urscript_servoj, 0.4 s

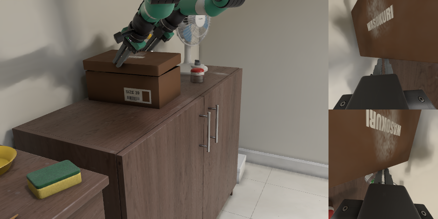R joints 27 1 87 25 -49 -132, 415 -326 165, 71 -1 -71, 70 9 70, 6. L joints -50 17 64 -36 -48 -25, 392 -109 162, 70 -17 -70, -71 -3 -70, 7. Torso joints 484. Base. Camera -295 763 371, 47 -82 -33, -87 -49 -3
servoj([0.4734, 0.0176, 1.5236, 0.4325, -0.8588, -2.2988]) # right
rq_move(236) # right
servoj([-0.8790, 0.2977, 1.1197, -0.6246, -0.8323, -0.4372]) # left
rq_move(232) # left
set_torso([0.484])
set_base([0.000, 0.000, 0.0000])

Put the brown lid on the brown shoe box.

servoj([0.4887, 0.0273, 1.5076, 0.4837, -0.8895, -2.3264]) # right
rq_move(229) # right
servoj([-0.8850, 0.3137, 1.1334, -0.6051, -0.8538, -0.4648]) # left
rq_move(228) # left
